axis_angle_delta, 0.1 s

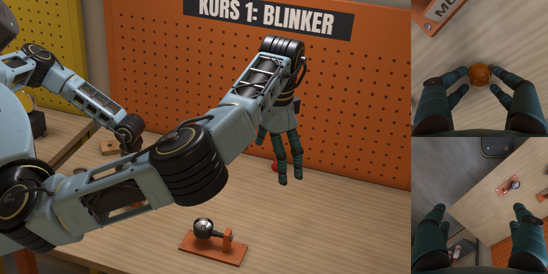R 536 -239 429, 0 0 -100, 0 100 0, 112, tips 19 -66 131, 19 66 131, -19 66 131, -19 -66 131. L 441 250 33, 0 0 -100, 2 -100 0, 40, tips 19 29 131, 19 -28 131, -19 -28 131, -19 28 131. Base. Camera -45 -951 1067, 43 72 -55, 86 -50 2

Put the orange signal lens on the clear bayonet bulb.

right position: 0.0 0.0 0.0
left position: -0.1 0.0 -1.1; rotation: -0.27 -0.96 -0.11 0.3; gripper: 4.1; thumb: 0.0 0.0 0.0; index: 0.0 -0.1 0.0; middle: 0.0 0.0 0.0; ring: 0.0 0.0 0.0
base: 0.0 0.0 0.0
